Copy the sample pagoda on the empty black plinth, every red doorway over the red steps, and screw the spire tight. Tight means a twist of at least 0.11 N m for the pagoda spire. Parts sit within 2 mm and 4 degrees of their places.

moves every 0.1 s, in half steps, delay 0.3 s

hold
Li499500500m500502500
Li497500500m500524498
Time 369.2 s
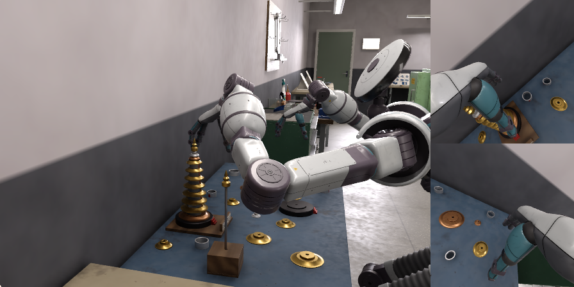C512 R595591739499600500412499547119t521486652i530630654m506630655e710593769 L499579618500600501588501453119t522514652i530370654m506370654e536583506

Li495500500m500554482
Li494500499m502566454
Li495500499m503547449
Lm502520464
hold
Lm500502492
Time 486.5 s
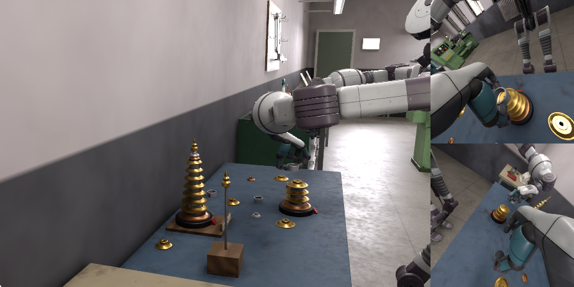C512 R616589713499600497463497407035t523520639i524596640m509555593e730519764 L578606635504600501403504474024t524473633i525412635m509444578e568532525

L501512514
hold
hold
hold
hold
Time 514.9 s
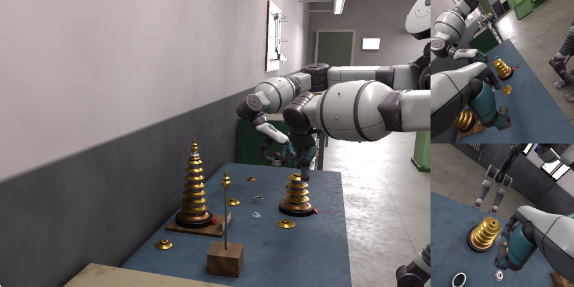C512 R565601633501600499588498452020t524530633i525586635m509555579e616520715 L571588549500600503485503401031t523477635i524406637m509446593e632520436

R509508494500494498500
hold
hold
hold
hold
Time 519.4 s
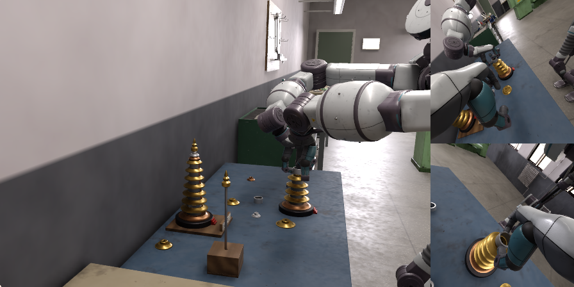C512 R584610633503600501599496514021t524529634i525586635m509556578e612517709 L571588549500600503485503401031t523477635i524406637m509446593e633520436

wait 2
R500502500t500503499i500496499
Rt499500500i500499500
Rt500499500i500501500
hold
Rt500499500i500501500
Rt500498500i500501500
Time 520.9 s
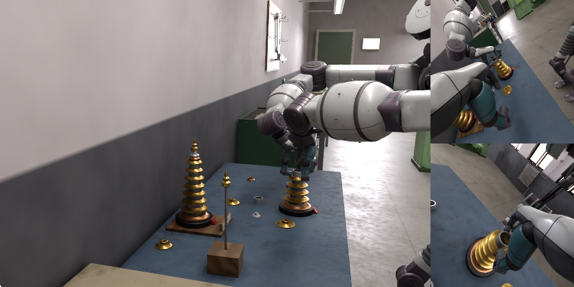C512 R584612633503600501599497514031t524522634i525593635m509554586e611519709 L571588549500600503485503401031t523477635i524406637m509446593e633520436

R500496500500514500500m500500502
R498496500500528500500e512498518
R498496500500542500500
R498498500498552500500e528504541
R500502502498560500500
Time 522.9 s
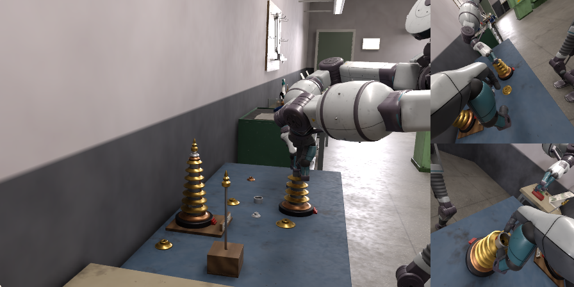C512 R583612633500600497496497400030t524523633i524593635m509554593e643510742 L571588549500600503485503401031t523477635i524406637m509446593e633520436

R500496500499528502500e506472501
R500498500499516502500
hold
hold
hold
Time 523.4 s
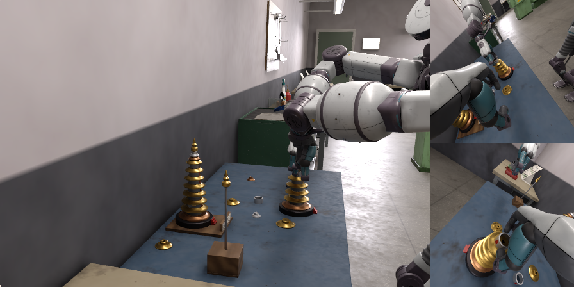C512 R583612633499600497458497409030t524523633i524593635m509554593e645501743 L571588549500600503485503401031t523477635i524406637m509446593e633520436

Rt500502500i500498500e506508507
R500498502t500505500i501495500e508518506
Re508512508
Rt500504500i501495500
Rt500504500i500495500
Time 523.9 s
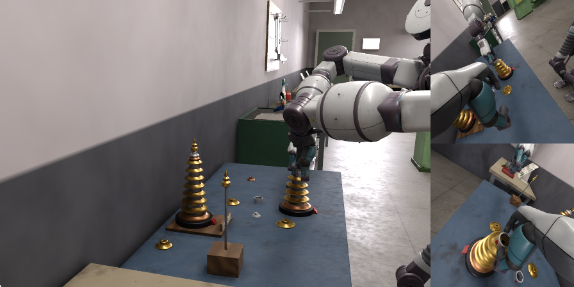C512 R583611634498600497457496410027t524525633i525591635m509554593e646503743 L571588549500600503485503401031t523477635i524406637m509446593e633520436

Ri499500500
Rt500500499i500498499
Rt500502499i501495498m500500497
Rt500505498i501492497m500499496e502510501
Ri501494498m500500496e505516505
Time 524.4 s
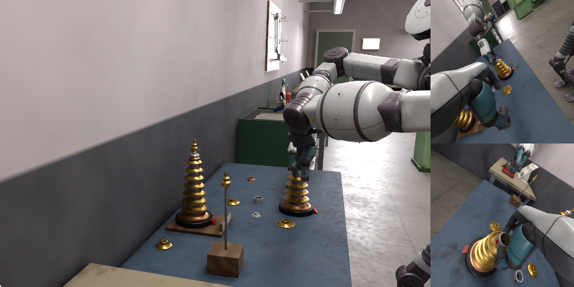C512 R583611634498600497457496410022t524529634i525588636m509554593e646503744 L571588549500600503485503401031t523477635i524406637m509446593e633521436

R500498500500506500500t501507498i501493498m500500496e508518506
R502500500500514500500m500500496e513522511
R500496500500524500500m500500496e520534516
R500498502500534500500m500500496
R502502501500538500500
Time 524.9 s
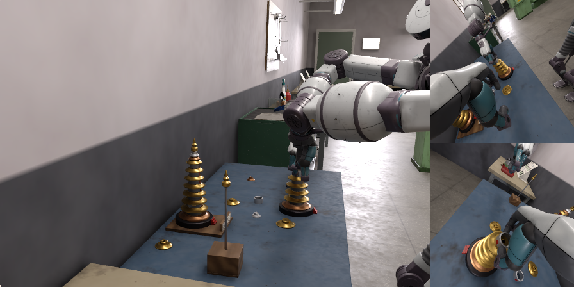C512 R583611634498600497453496412020t524529633i525586635m509554586e648507745 L571588549500600503485503401031t523477635i524406637m509446593e632520436

R500502500500538502500m500500496
R500504500500530502500
R500506500500520500500
Rm500501498
R500504500
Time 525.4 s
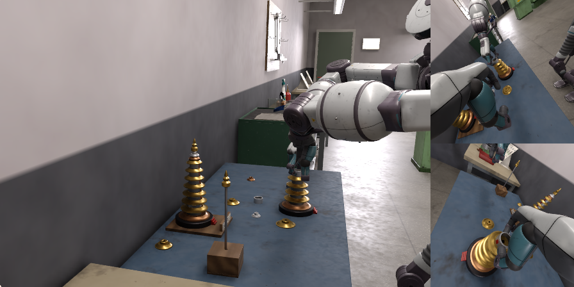C512 R583611634498600498429497429020t525530633i525586635m509554581e652517749 L571588549500600503485503401031t523477635i524406637m509446593e633520436

R500506500500500502500
hold
R500504500
hold
Rt500504499i501494499m500501500 L498502500t501499498i501502498
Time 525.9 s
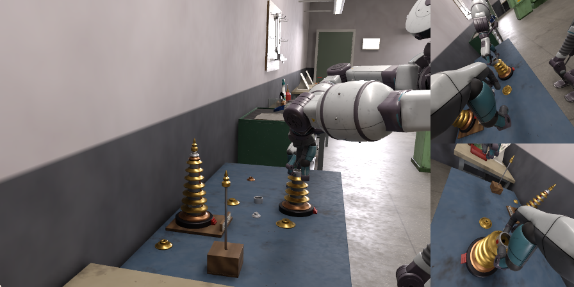C512 R583612634497600498425496434020t524530633i525586635m509555579e654521750 L571588549500600503485503401031t523477635i524406637m509446593e632520436

Rt500501500i500498500m500501500 L498508509500502500500t501496498i501505498
Rt500499500i500501500m500499500 L499520521500504500500t501496498
Rm500499500 L497538540500510498500t500496499i500504499e452502525
Rt500499500 L495554557500514498500i501505500
Rt500499500i500501500 L493568576500516500500t500497500
Rt500496500i499503500 L495578583500518500500t500496500
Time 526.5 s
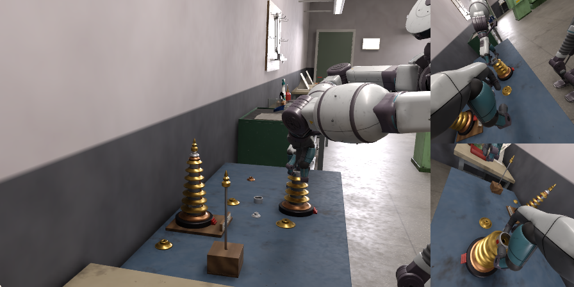C512 R583612634497600498425496434022t524529633i525587635m509555579e654521750 L571591552500600503483503402025t524474633i525410635m509446593e630521437

Rt500495501i499505500 L498582587500520502500t500499500
Rt500496500m500500501 L498582587500520502500t500499499i500503499m500500499e416530573
R502494500t500499500i500502500m500499507 L496580587502520501500t500501500i500501500m500500501e418530581
R500486500m500498509 L493580586502518501500m500500501
R500474502m500499509 L496580581500518500500t500498500
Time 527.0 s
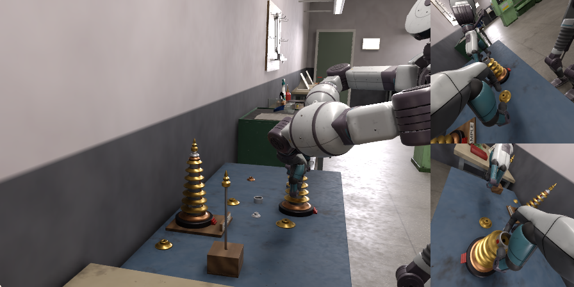C512 R583612634497600498425496434029t524524634i524592635m509555579e654522749 L569613575502600502465503406019t524470633i526415635m509446593e605527455

R503464505m500501507e510470506 L496574573500516502500t500498500
R509456522500496500500m500501505 L497562556500512502500
R519454545500492500500 L500550537500508502500
R531458573500488498500 L502530518e487514524
R541464595500484498500 L501516506
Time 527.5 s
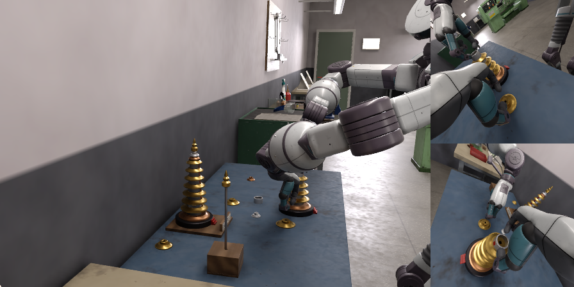C512 R583606635497600498426496433029t524524633i525593635m509554591e655518750 L568631594502600502452503412017t524468633i526416635m509446593e590536473

R546466610500482500500
R547470616500482500500 L502502500
R546470619500482498500e632502531
R546470619499480496500e626512522
R547470616501480496500e621524515
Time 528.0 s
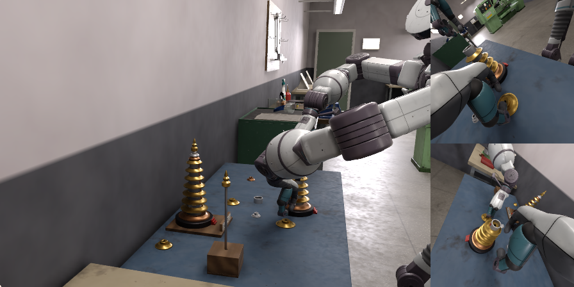C512 R594595661496600498436496423029t524524633i525593635m509554592e686508762 L568637598502600502450503414017t524468633i526416635m509446593e587540479

R546468619501480498500e610524507
R548472618501480498500e599524502 L502504500
R547472616501480498500e586520499
R543474607501482496500
R536478592501484496500
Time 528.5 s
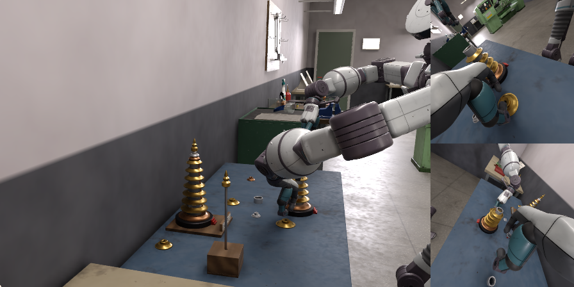C512 R607587692497600497451496413029t524524633i525593635m509554592e718514765 L568637598502600502450503414017t524468633i526416635m509446593e587540479

R526484566501488498500
R515492540
R506496519501496498500
hold
hold
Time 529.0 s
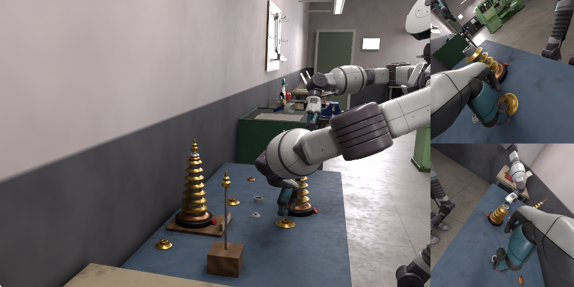C512 R615582711497600496462495408029t524524633i525593635m509554592e730517764 L568637598502600502450503414017t524468633i526416635m509446593e587540479

hold
R500500502 L500504500
L499508502502500500500
L499516502
L499520502
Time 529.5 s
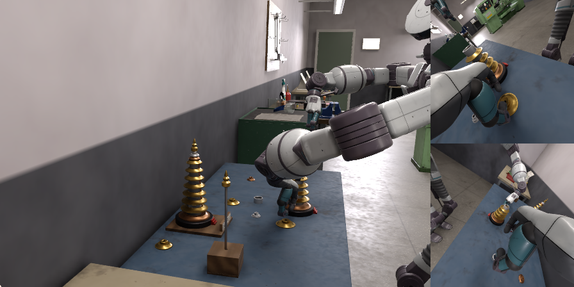C512 R616582713498600497463496407029t524524633i525593635m509554592e731517764 L568637597502600502450503414017t524468633i526416635m509446593e587540479

L499524502
L499524502
L500522500
L500520500e496504509
L500518500
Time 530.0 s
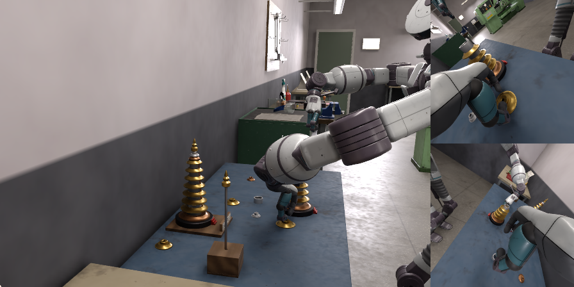C512 R616582713498600497463496407029t524524633i525593635m509554592e731517764 L567643598502600503450504414017t524468633i526416635m509446593e587544481

L500514500
L500510500
L500508498
Li499499501
Lt500500501
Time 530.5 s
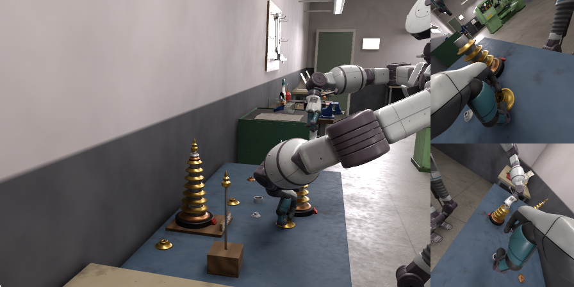C512 R616582713498600497463496407029t524524633i525593635m509554592e731517764 L567647598502600503450504414017t524468633i526416635m509446593e586545482

Li499499501
hold
L500506500t500499501i500501501
L500500500t500496501i500504501
L500496498
L500496498t500496500i501505500
Lt500502500i501506500
Lt500500499i500503499m500500499
